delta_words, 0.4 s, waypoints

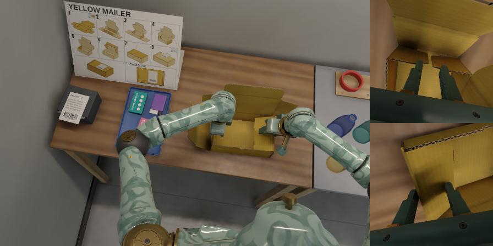R 313 1110 393, -22 96 19, -97 -24 7, 47. L 121 1103 411, 0 100 6, 11 -6 99, 29. Base. Camera 1179, 1 93 36, 100 -1 0

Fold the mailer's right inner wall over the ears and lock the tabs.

R right 2 down 32 away 4 tipnear 1 cw 2 tipright 12 close 13 L left 2 down 11 tipnear 1 open 1 B500500500
